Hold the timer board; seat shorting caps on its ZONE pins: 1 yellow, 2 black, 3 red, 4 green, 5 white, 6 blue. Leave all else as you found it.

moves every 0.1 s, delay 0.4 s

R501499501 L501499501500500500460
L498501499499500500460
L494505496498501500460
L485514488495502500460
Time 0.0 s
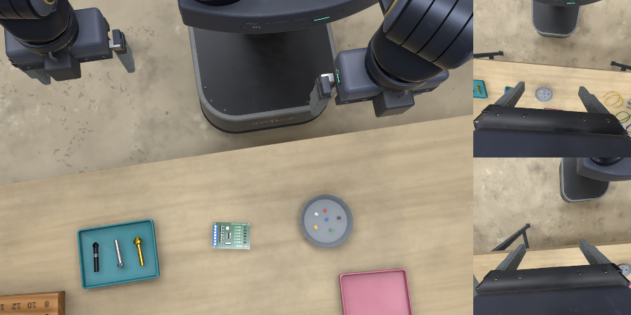C580 R445652308500600500599500516110e445585386 L539641294500600500599500516110e579588361

L472524477490503499460
L462532469487504498460
L458536465485504498460
L457538463484504499469
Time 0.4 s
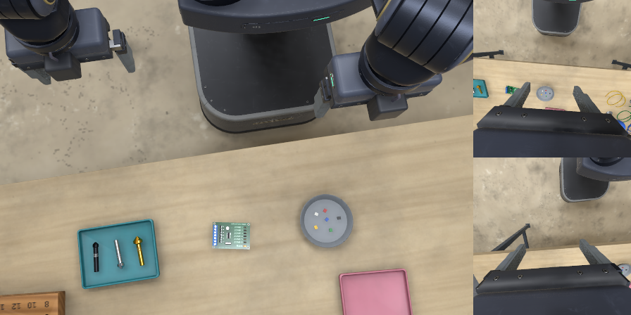C580 R445652308500600500599500515110e445585386 L535644291500600496599500514073e577589360

L457537463484505500500
L456537463484505500500
L455538462484504500500
L457537464484504500500
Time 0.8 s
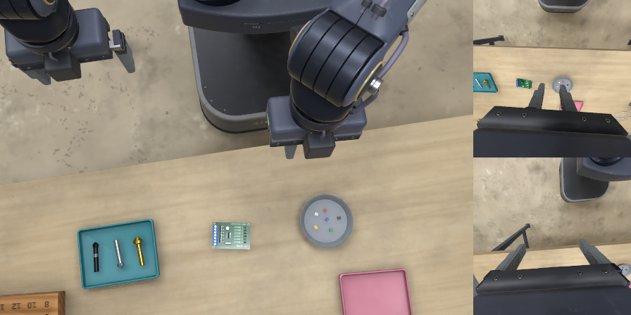C580 R445652308500600500599500515110e445585386 L517660276502597476600500508015e564594351

L460536467485505500500
L470528475488504501500
L483518485492502501500
L493507494
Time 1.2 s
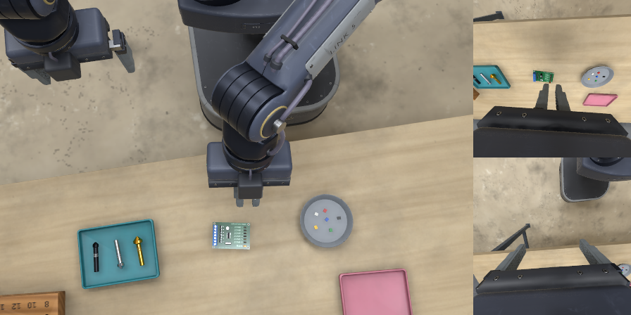C580 R445652308500600500599500515110e445585386 L498677259501589454600500502013e548605343

hold
hold
hold
hold
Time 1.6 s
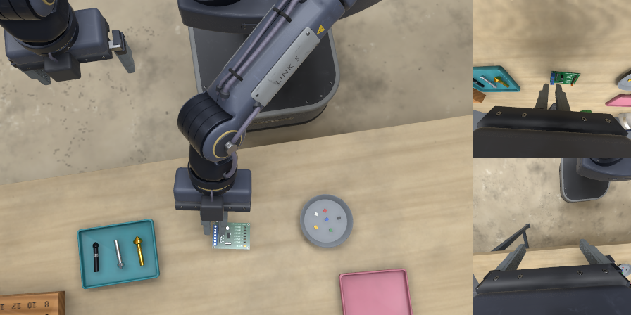C580 R445652308500600500599500515110e445585386 L489686251499583445600500498013e539613340

hold
L502498501
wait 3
L501502501
L501504501
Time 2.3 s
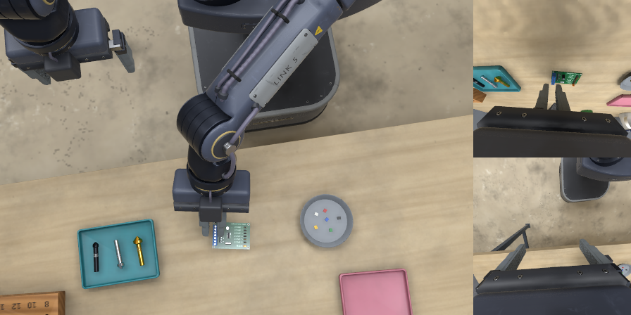C580 R445652308500600500599500515110e445585386 L489686251499583444600500498013e539612340

L501506501
L501507501
L501508501
L502507501
L501505501
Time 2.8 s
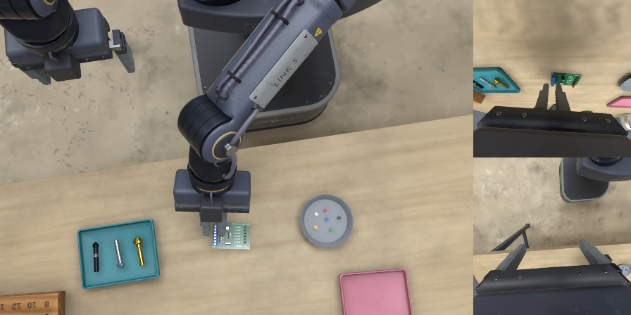C580 R445652308500600500599500515110e445585386 L489688251499583444600500498013e539613340

L501502501
hold
hold
L500499501500499500487
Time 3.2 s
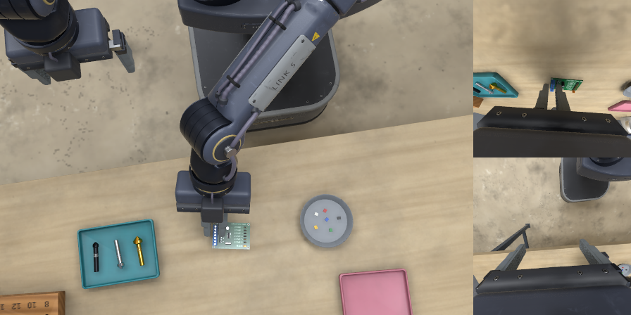C580 R445652308500600500599500515110e445585386 L489691251499583444600500498013e538614339

hold
hold
hold
hold
hold
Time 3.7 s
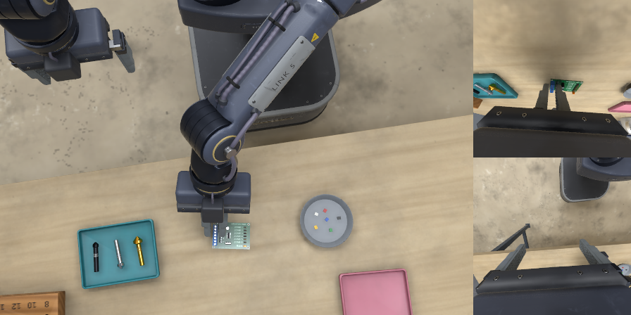C580 R445652308500600500599500515110e445585386 L489692251499583444600500499013e538614339

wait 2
L501496501
L501491501
L501484501
L503480502
L511481504499496500500
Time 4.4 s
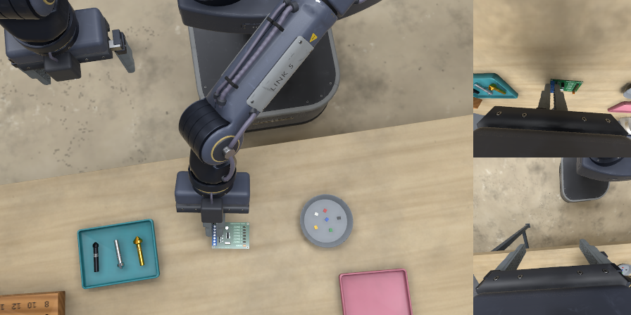C580 R445652308500600500599500515110e445585386 L489691251499583444600500499007e538614339

R501499501500500501460 L521487507500490500500
R501499501499500501460 L535494511500483500500
R504500499499498500460 L546498515500478500500
R515503494496492499500 L552499517500475500500
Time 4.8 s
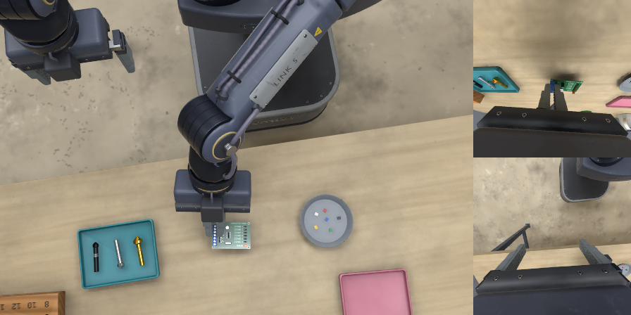C580 R445652308500600500599500515110e445585386 L490685251500583444600500500007e540611341

R528507487493487498500 L554499517500473499500e508488510
R542511480490483497460 L555499518500473499500e508489508
R553514473487480495460 L556499518500473500500e508490508
R558516470486479494460 L555499518500473500500
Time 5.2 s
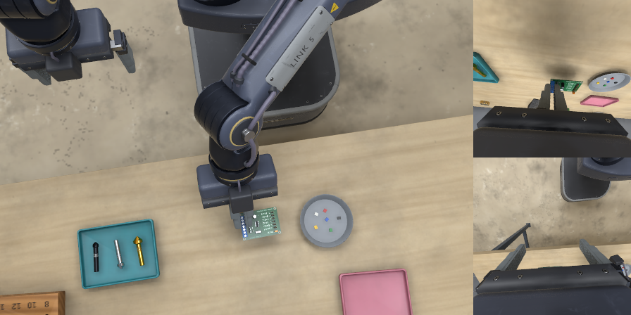C580 R446652307500600499598500518104e445585386 L507683257515583446596501527007e542604347

R558516471486479493460 L555499517501474500500
R558515471487479491470 L555499517501474500500
R561515470487478490500 L556500518500473499500
R559516470488479489500 L554500518500473499500
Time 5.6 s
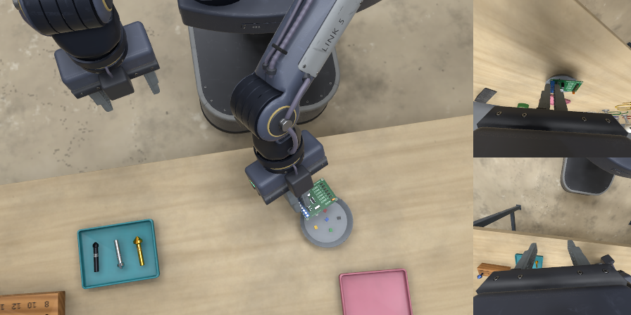C580 R466658297508598484590500544047e445585380 L531682264535583456577501564007e546599351

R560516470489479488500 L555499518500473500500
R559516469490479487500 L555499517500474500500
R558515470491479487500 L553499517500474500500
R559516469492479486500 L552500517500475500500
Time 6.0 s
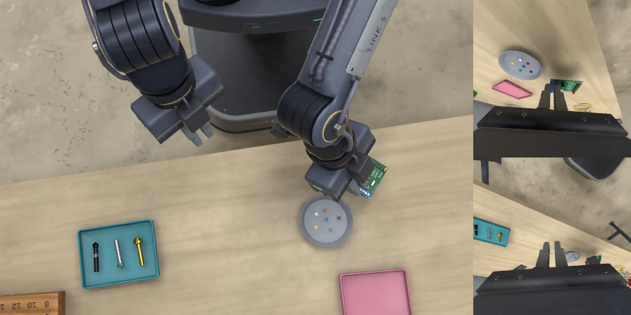C580 R492665283528592472571500571009e447586366 L555683272550583474546500589007e551597352

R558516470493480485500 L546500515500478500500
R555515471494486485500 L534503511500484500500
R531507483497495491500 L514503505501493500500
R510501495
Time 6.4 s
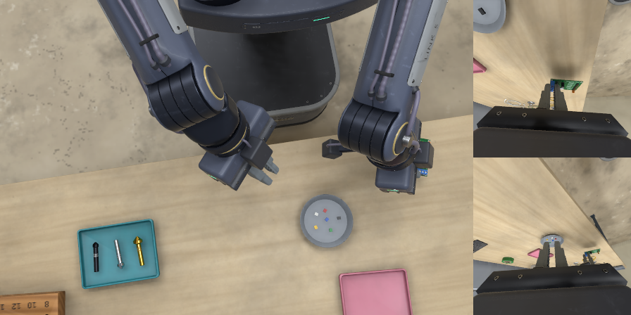C580 R518673270554580474544500590009e449594342 L579683279556583496507501600000e557596349

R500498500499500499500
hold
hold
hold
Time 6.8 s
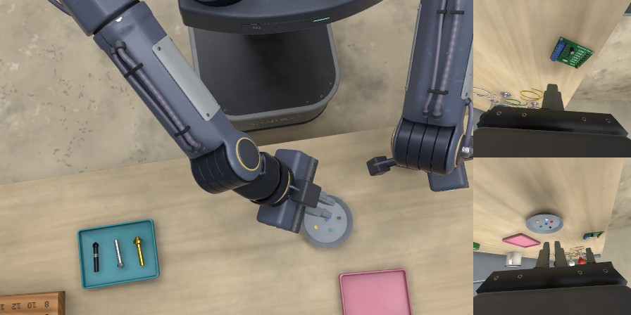C580 R536678260570569480529499596009e450604327 L590684282555583507487500599000e560597347

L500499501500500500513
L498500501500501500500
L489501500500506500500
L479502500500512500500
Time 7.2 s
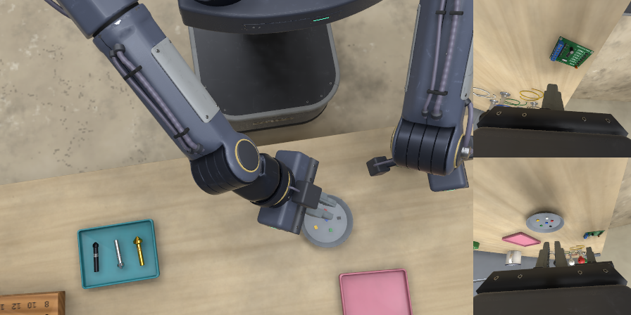C580 R536678260570568479529500596009e450604327 L590684283555583507488500599000e560597347

L470503499499517500500
L465504499500519500500
L474503499500514500500
L486502500500508500500
L495501501500504500500
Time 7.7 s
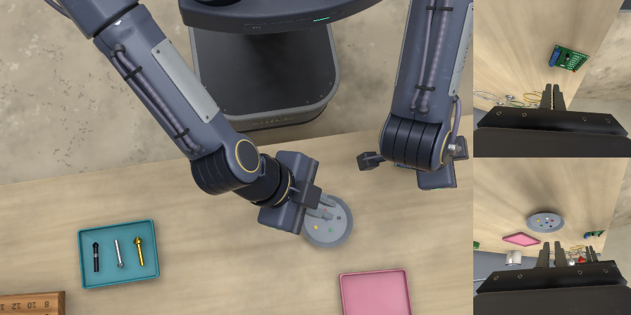C580 R536678260570568479529500596009e450604327 L584685282556583500500500600013e557596350

hold
L500499501
hold
hold
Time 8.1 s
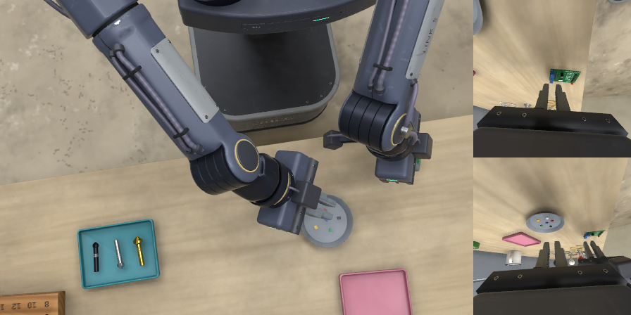C580 R536678260570568479529500596009e450604327 L574686281555583490519499598013e554595353

L501502500
L500504500
L500507500
L500508500500499501500
L500508500
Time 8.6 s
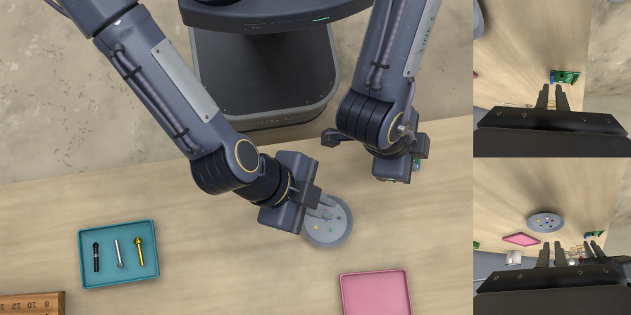C580 R536678260570568479529500596009e450604327 L574686281555583489519500598013e554595352

L500507500500500500500
L500505501
L501502501
L501501501
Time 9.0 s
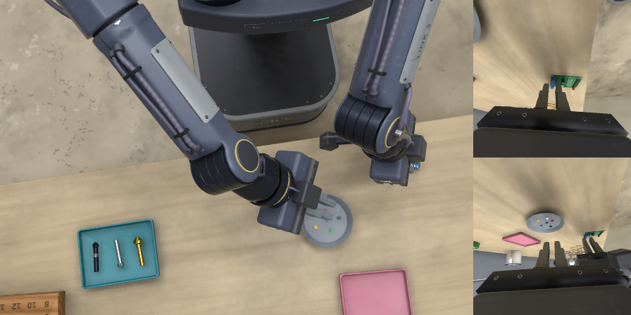C580 R536678260570568479529500596009e450604327 L573690281555583490518500598013e553597350

hold
hold
L500499501500500500487
hold
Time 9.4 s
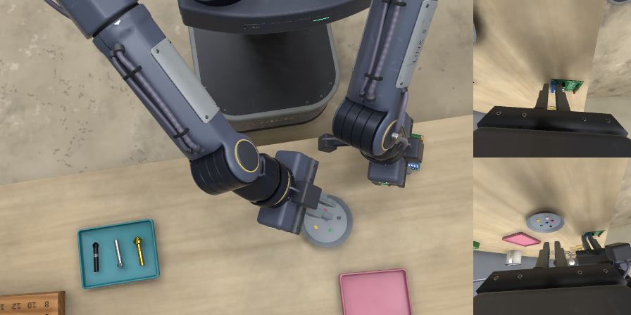C580 R536678260570568479529500596009e450604327 L573692281555583490519499598013e553597350

hold
hold
hold
hold
L502495501
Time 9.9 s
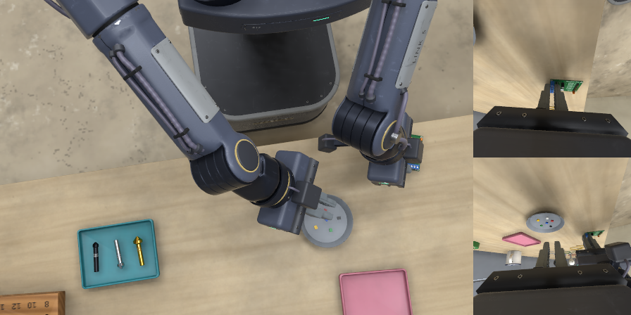C580 R536678260570568479529500596009e450604327 L573692281555583490519499598007e553597350

L504491502500498500500
L514489503499492500500
L525491504499487500500
L535496504500482500500
L538501505501480500500
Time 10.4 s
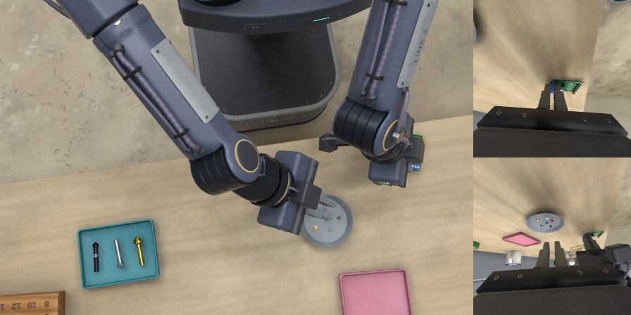C580 R536678260570568479529500596009e450604327 L574690281555583491517499598007e554597350

L528506504500485500500
L516508503500492500500
L506507502
L501505501500499500500
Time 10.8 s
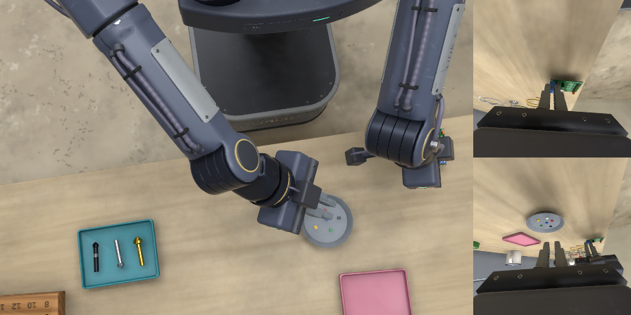C580 R536678260570568479529500596009e450604327 L589689283555583506489499599007e558598347

L500502501
hold
hold
L500500501499500500510
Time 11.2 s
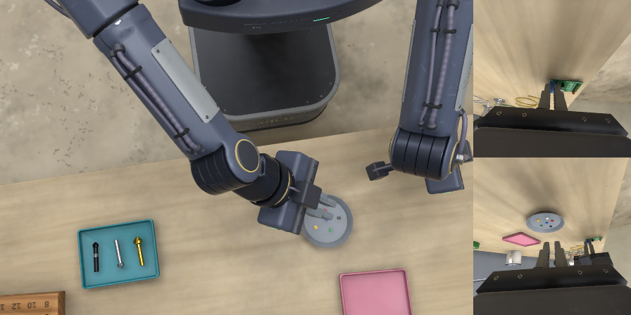C580 R536678260570568479529500596009e450604327 L592691283555583509485499599007e559600344

L500500501500500500506
hold
hold
hold
hold
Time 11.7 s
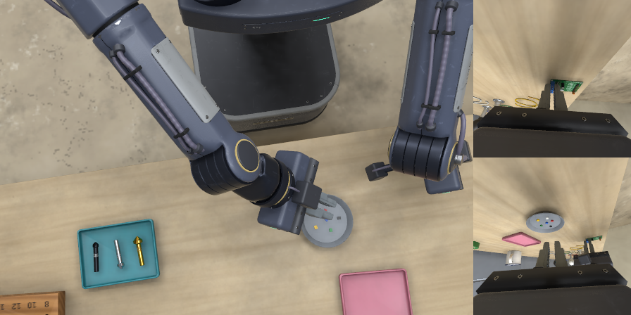C580 R536678260570568479529500596009e450604327 L592692283555583509484500599007e559600344

R502500500 L500496501
R506501499500500499500 L500490501
R515503494499499496500 L501486501499500504500
R527506487498499493500 L502486501498500510500
R534509483497499492500 L503491502497500521500
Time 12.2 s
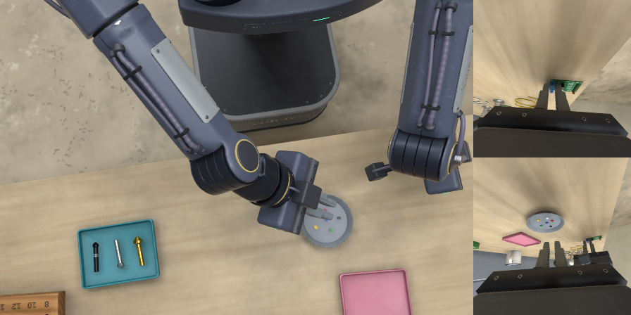C580 R536678260570568479529500596009e450604327 L592691283555583509484499599013e559600344

R537510482497499491500 L503497502495500534500
R531508485498499492500 L504499502493500542500
R519504491498499495500 L504499502493500545500
R508501497 L503499502493500545500
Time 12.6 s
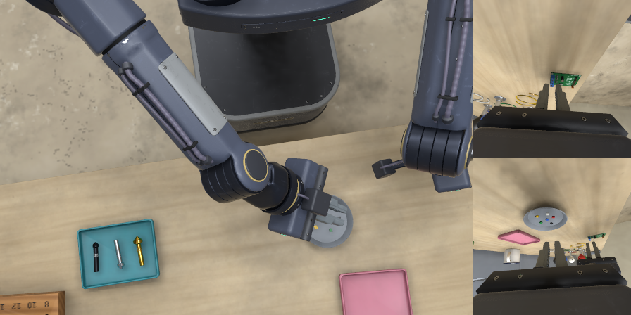C580 R544680256575563479527499596009e453612319 L592686283545589508485499599013e568595348

R502500500 L503499502493499542500
L503498502494499534500
L501498501496500521500
L499499500498500511500
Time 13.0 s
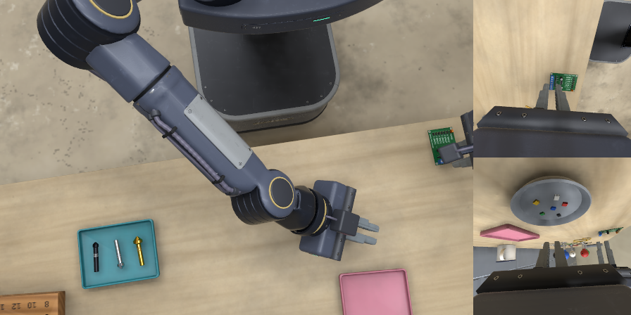C580 R556684250581555479526500597009e455620312 L593686283485599498485499599013e595594355

hold
hold
hold
L500500502
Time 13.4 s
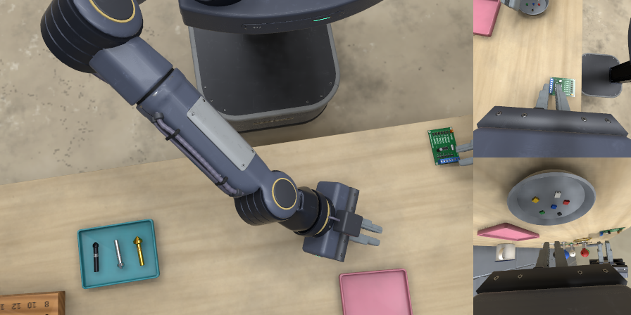C580 R556684250581555479526500597009e455620312 L594686284446584491485501599013e607599355

hold
R499499501 L500499501
R499498502
hold
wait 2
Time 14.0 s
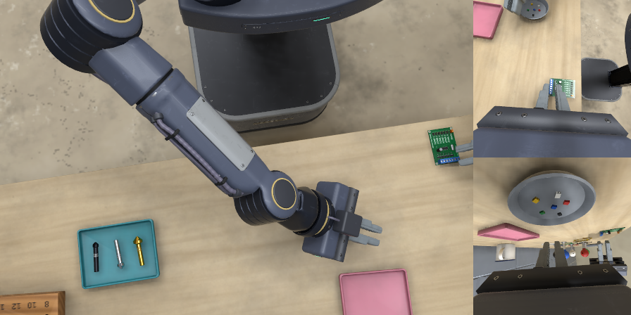C580 R556684250581555479526500597009e455620312 L594686284445583491484500599013e607599355

L499502501
L499505500
L499507500
L500508500
L500508500
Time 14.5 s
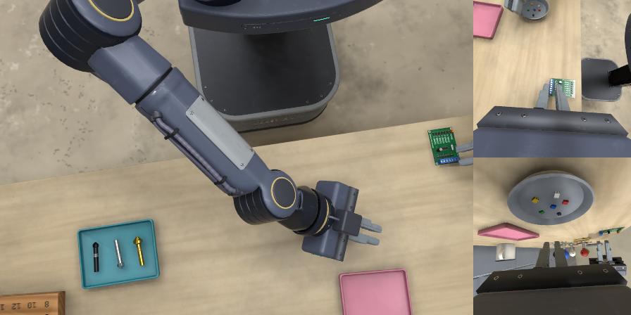C580 R556683250581555479526500597009e455620312 L594686284445583491484500599013e607599355

L499507500
L499505501
L500503501
L500501501
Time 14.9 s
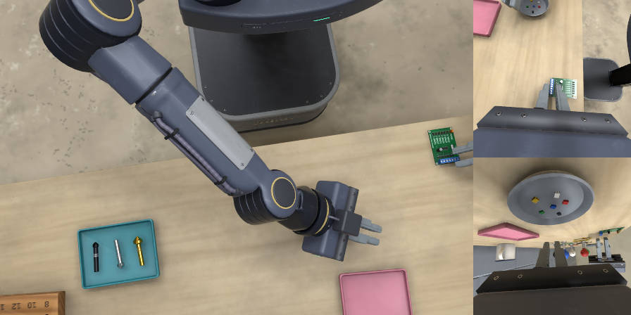C580 R556683250581555479526500597009e455620312 L594690283445583491484500599013e608601353

hold
hold
L500499501500501500487
hold
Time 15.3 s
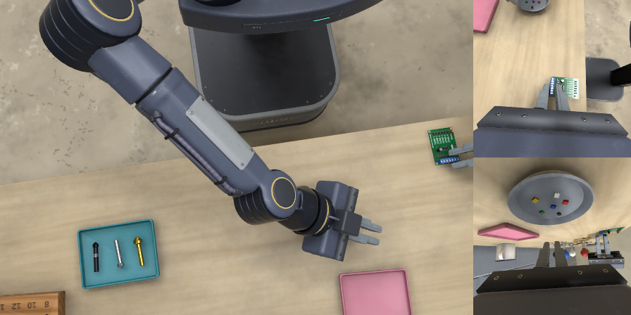C580 R556683250581555479526500597009e455620312 L594692283445583491484500599013e608601353

L500499501500500500500
hold
hold
hold
